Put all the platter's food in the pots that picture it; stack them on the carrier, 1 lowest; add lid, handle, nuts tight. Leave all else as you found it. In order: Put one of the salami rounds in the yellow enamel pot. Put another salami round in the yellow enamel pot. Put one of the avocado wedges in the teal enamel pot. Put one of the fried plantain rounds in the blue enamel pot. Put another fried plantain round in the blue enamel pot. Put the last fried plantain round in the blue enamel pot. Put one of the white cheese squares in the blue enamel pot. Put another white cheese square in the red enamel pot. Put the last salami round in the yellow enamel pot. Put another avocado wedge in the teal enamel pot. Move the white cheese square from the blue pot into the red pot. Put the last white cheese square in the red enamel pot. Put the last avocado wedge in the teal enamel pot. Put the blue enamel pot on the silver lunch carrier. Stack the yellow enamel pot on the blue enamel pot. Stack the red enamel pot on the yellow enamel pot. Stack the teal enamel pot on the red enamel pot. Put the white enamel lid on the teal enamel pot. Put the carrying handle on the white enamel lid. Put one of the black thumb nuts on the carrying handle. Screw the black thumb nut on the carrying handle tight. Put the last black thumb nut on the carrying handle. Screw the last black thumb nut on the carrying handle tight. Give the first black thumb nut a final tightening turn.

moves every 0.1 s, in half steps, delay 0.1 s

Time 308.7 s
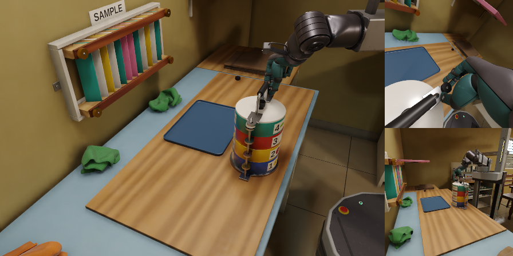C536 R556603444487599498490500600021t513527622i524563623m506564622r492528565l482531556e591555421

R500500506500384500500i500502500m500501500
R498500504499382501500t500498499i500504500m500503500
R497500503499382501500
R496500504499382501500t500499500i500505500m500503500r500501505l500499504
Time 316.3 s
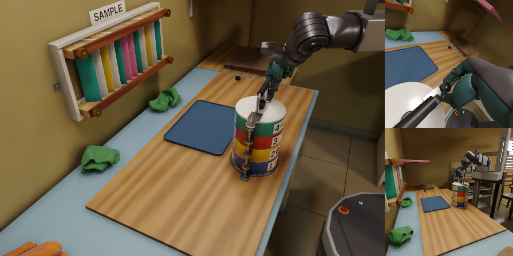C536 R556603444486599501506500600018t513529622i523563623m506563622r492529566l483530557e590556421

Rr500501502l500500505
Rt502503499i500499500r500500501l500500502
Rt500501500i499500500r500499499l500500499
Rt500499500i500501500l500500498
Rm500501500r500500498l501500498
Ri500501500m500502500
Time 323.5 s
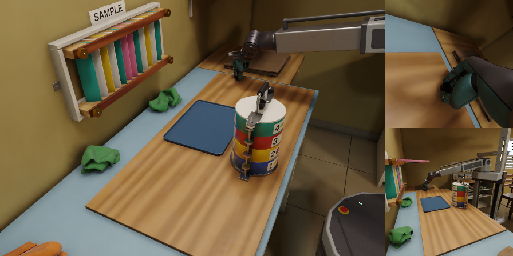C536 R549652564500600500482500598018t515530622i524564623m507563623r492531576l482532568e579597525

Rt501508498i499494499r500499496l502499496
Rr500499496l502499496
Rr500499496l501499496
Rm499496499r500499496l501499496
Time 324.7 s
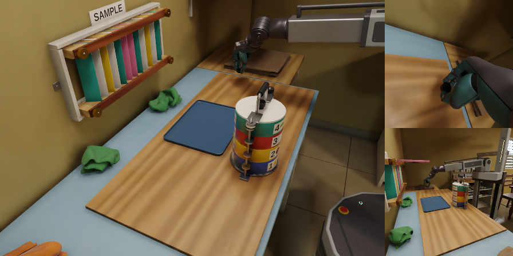C536 R547632543500600500458500591018t514529622i523563623m506562623r492528566l483531558e585579508

R491442409500468500500t501513496m500494498r499500497
R491440409499468501500l501500500
R491440409497468500500
R489440410497468500500
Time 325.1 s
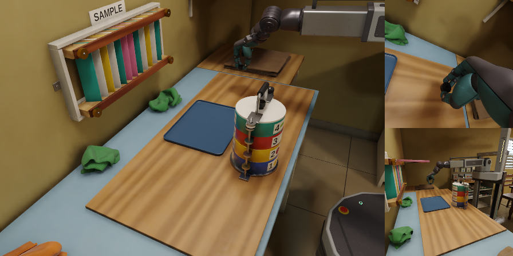C536 R546619523500600501437500578018t514529622i523563623m506562623r492528564l483531557e589568494

R489442407499468499500
R491442409500468500500
R491440409499468501500
R491440409497468500500
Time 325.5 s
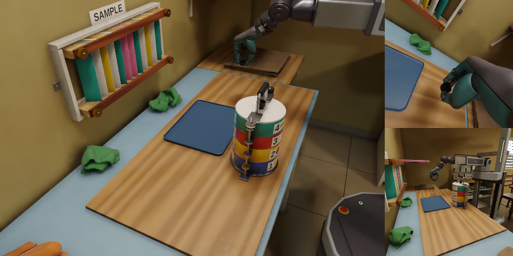C536 R544606503500600501421499561018t514529622i523563623m506562623r492528564l483531557e592557481

R489442410497468500500
R488442409497468500500
R489444407499468499500
R490450405499466499500
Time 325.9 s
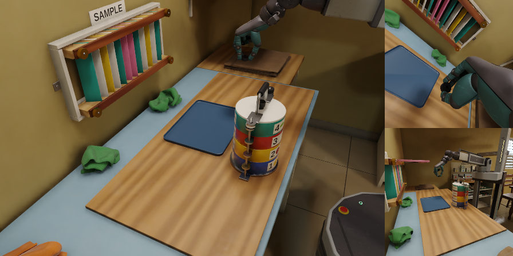C536 R542593482500600501408500540018t514529622i523563623m506562623r492528564l483531557e593547469

R490458402497466500500
R487464399499468501500
R487474396499468501500
R487482393497466500500
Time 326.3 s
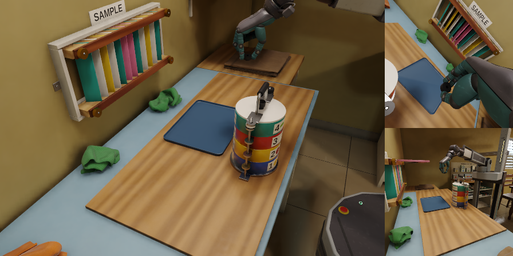C536 R540585460500600501401500517018t514529622i523563623m506562623r492528564l483531557e593540457

R489490392499466499500
R489496392499468499500
R487500393497468500500
R487502393497468500500
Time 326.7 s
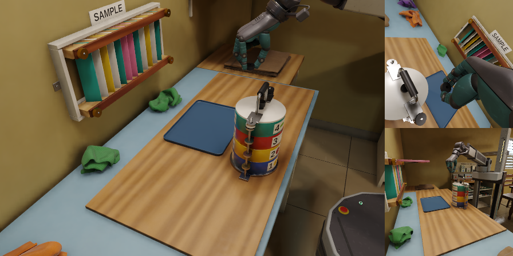C536 R539584439500600501400500495018t514529622i523563623m506562623r492528564l483531557e591539446

R487502393497468500500
R489502392497468500500
R488512400499468499500
R489528413499466499500
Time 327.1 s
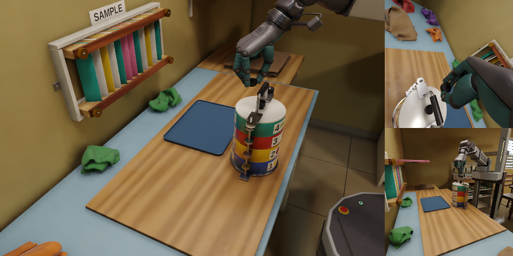C536 R536585413500600501405501468018t514529622i523563623m506562623r492528564l483531557e585539429

R492546440497470500500
R496560474499478501500
R499550496499488501500
R500524503
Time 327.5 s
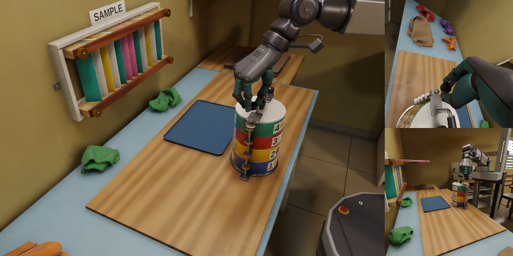C536 R536595405500600500412500452018t514529622i523563623m506562623r492528564l483531557e583548425

R498506504t502510497m500495498
Rt502508498i499495499m500496498
Rr500501499
hold
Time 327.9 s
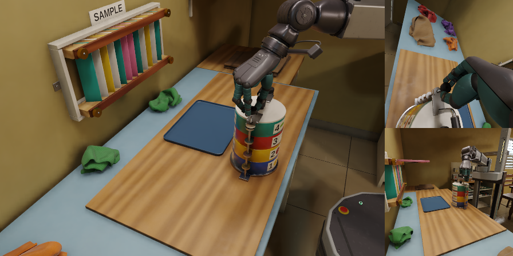C536 R535596405500600500412500452018t515529622i523563623m506562622r492528564l483531557e583549425

Rm500497499
R500498506
hold
hold
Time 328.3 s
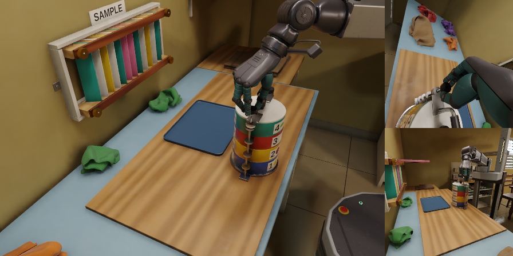C536 R536596405500600500412500452018t515529622i523563623m506562623r492529564l483531557e583549426

hold
R501510499500498500500
R503518497
R501520499
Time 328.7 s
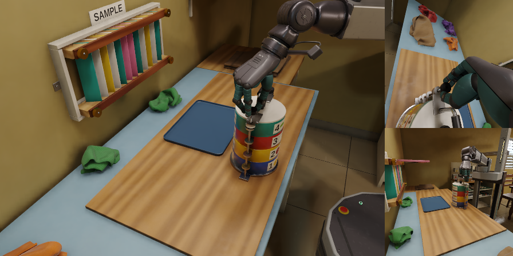C536 R536598405500600500413500452018t515529622i523563623m506562623r492529564l483531557e583550425

R500516500499500499500
R499510501t500509497
hold
hold
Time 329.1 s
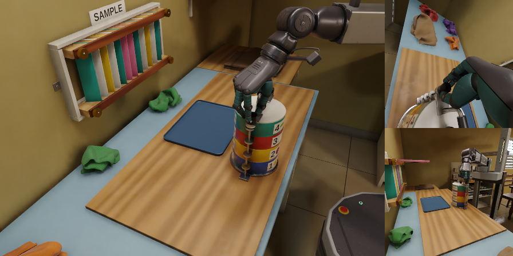C536 R536600405500600500413500452018t514529622i523563623m506562623r492529564l483531557e583552425

hold
R500508503t502513496i499494498m500495498l500500501
R500516503500506500500t502515495i499493498m500494497
R499512501500538500500t502515495i499492498m500493497
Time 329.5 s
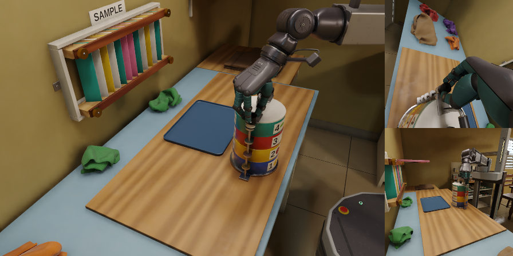C536 R536602405500600500412500453018t514529622i523563623m506562623r492529564l483531557e583554425

R499504501500564500500t502511497i499494499m500495498
R499500501501548501500t501504499i500498500m500498500
R499500501501520501500t501500500i500501500m500501500r500499500l501500500
R499500501500504500500t501499500i500501500r500499500l501500500
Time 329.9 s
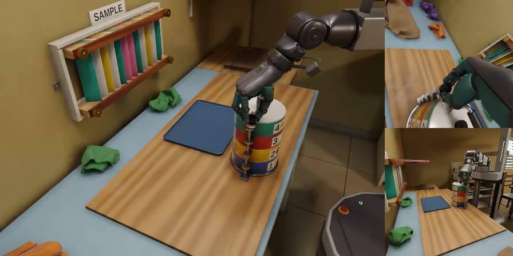C536 R536602405500600500402500482019t512529622i524563623m506562623r492529564l483531557e587554419

R499502501503492500500t502499500i500502500m500501500r500500499l501500500
R499502501512462505500i500503500m500501500r500501500l500501500
R500500500524430508500i500501500l499500500
R503500500528414513500t500499500i500501500m500501500l500500501
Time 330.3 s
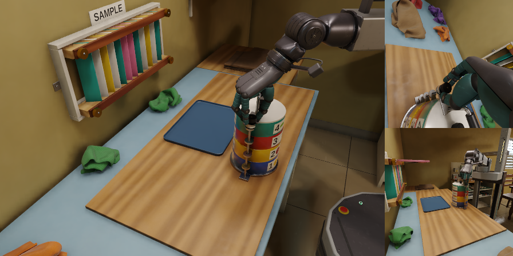C536 R536603404496600509410500457023t514527622i524565623m506564623r492529565l482531557e586554421

R503502500524416518500t501502500i500499500r499502513l500501514
R501502501514446512500t501509498i500496499m500496499r499502512l500501513
R500500503504486504500t502517495i499492498m500493497r499501505l501501506
R499500501500544500500t502521492i499490497m500490496r500499496l501500497
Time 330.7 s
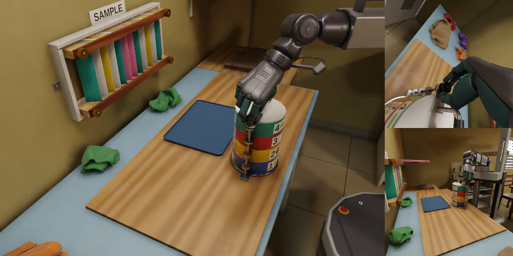C536 R536603405482597516433500426018t515529622i524563623m506562622r491531576l482531568e585555424

R496500498500590497500t502519493m500493497r500499496l502500496
R493498498500612500500t503517494i498491498r500499496l502500496
R493498498501618501500t504516495r500499496l501500496
R493498501501618501500i498493499m499494498r500499496l501499496
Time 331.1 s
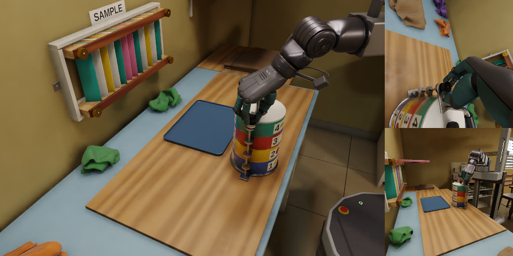C536 R536603405497597523402501480017t514530621i524563623m507561622r492530572l484531563e588555412

R491498502501618501500t503514495m499495498r500499496l500500497
R493498504503618500500t503512496i500495499m500496499r500499496l500500497
R493498504503618500500t503510497i500496499m500498499r500500496
R493498504503618500500t503508498i500498499m500499500r500500496
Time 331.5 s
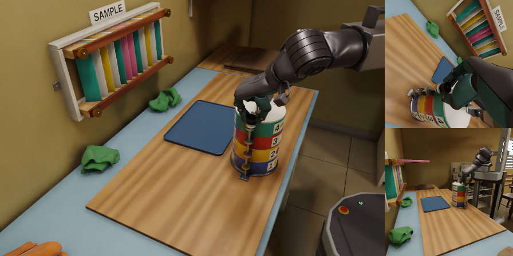C536 R536603405516597517422501562018t514529622i524562623m506562622r492528567l483531558e578555393

R494498505503610500500t502505499i500499500m500499500r500500498
R496498504503568497500t501502500i500499500m500499500r500500501
R497498503501516499500t501500500i499500500m500499500l500500501
R497498500500456500500i500501500m500500499
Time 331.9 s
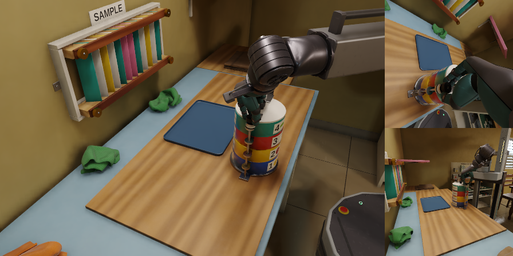C536 R536603405523597507470500596020t513528622i524563623m506563623r492528567l483531557e559555386

R499498499500410500500t501500499m500501499
R501498499500390500500t501499499i500501500
R504498499500386500500t500497500i500503500m500502500
R504500502499386501500t500496500i500504500m500504500
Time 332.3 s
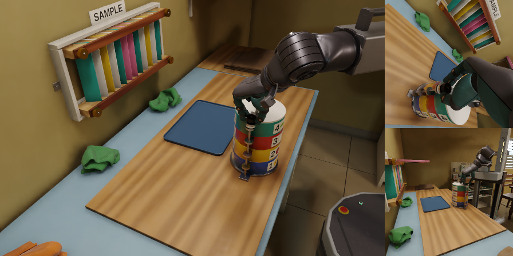C536 R536603404513597521413501550023t514526622i523565623m506564622r492529567l483531558e578555393

R504500502499384501500m500503500
R504500502499384501500t500499500i500504500m500503500r500500503l500501504
R505500503496386501500t501503500i500497500m500500501r499503511l499502513
R504500504496386501500t501506500m500497501
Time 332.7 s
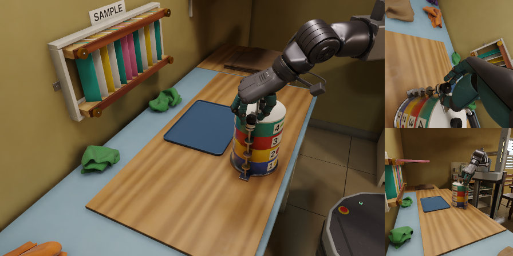C536 R536603404493597524406502467029t514524622i524568623m506568622r492529571l483531563e588555412

R501498507496392501500
R500498506496432501500t501505500i500498500m500497500
R497498503497482500500t501504499i500496499m500498499
R497502500499542499500t501511497i499493499m500495498r500499496l501499498
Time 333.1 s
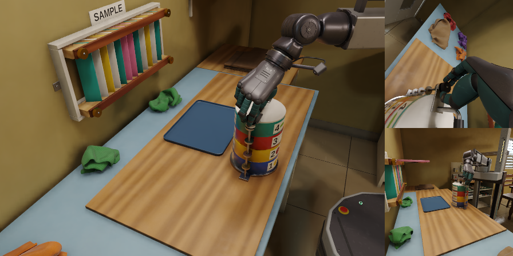C536 R536603405482597517433500426021t515528622i524564623m506564623r491532578l482532570e586555424

R496502501499590499500t501513496i499493499m500495498l502499496
R494500500500612500500t502514495i499492498m500495498r500499496
R492500500501618501500m500495498r500499496l502500496
R493500501501618501500r500499496l501499496
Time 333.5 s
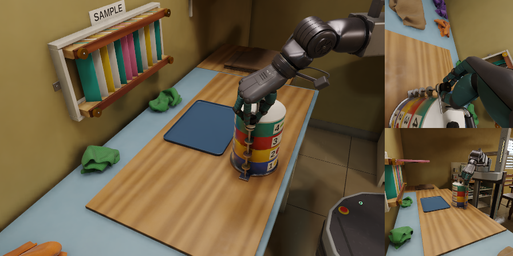C536 R536603405499597524400501491018t514529621i524562623m506563622r491530574l483531565e588555407

R493498504501618501500t503513496r500499496l501499496
R493498504503618500500t504514495r500499496l501499496
R493498504503618500500r500499496l501500496
R494498505501618499500r500499496
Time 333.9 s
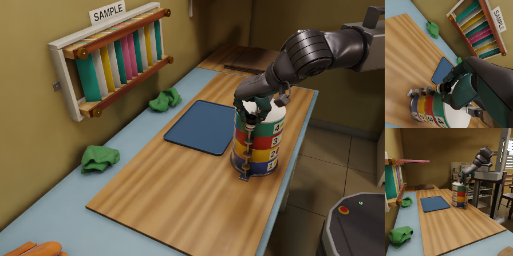C536 R536603405515597518421501562018t514530621i524562623m506563622r492529570l484530561e578555393

R494498505501610499500r500499496
R496498504503570497500t505513496r500500496l500501498
R497498503501528499500
R497498503r500500496
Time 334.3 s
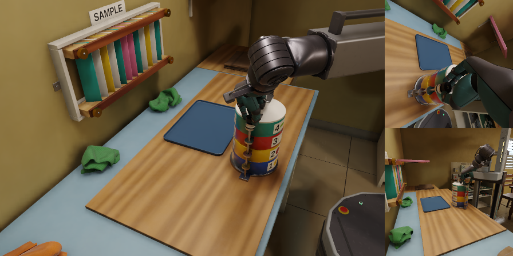C536 R536603405523597506473500596018t514530621i524562623m506563622r492529566l483531557e558555386

hold
Rt504510497i498495499m500496499r500500498
Rt501503499i499498499m500499499r500501500
R496498501500500500500t500499500i501500500m500501500r500500501
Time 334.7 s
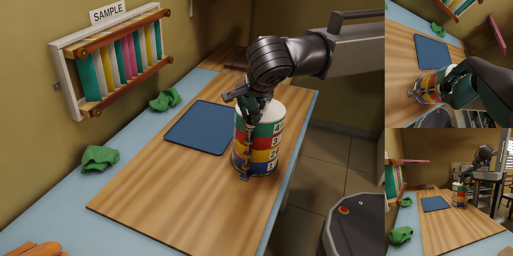C536 R536603405523597506473500596019t514529621i524563623m506563622r492529565l483531556e558555386

Ri501500500
R499498501500490500500t500499500i500501500m500501500
R499498499500452500500
R497498494500410500500t500497500i500504500m500503500
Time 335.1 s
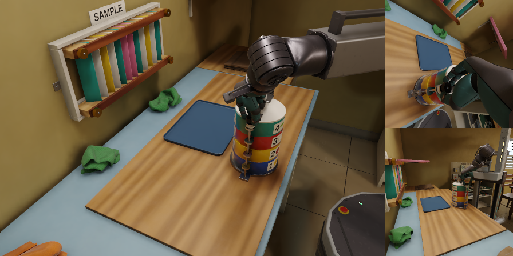C536 R535603405522597510459500591022t514527621i524564623m506565622r492529566l483531556e562555386

R500498494500390500500
R503500497499384501500i500503500m500503500r500500501l500500501
R504500502499384501500t501499500i500503500m500502500r500500503l500499505
R505500503499384501500i499503500m500502500l499500509
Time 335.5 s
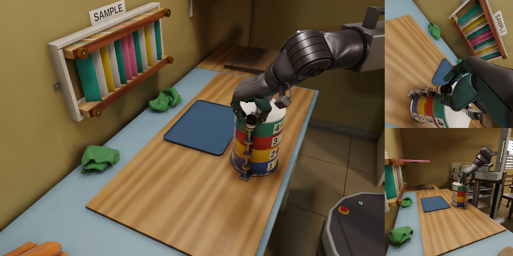C536 R535603404509597523405501530028t514525621i525568623m506569622r492529567l483531558e582555396

R506500500499384501500r499502506l499500506
R505498503497386500500i499500500m500499500r499503509l499502510
R503498506497386500500i500497500m500496500
R501500507496392501500
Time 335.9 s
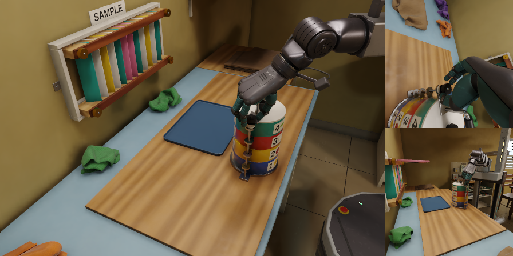C536 R536603404489597522414502448029t515525621i524569623m506568622r491531577l482532569e587555416

R500500506496430501500i500497500m500496500
R498500504496480501500t500500501i500496500
R497500500497542500500t500503500i500501500m500499500
R497502500499590499500t501510498i499497499m500497499r500499497l501500498
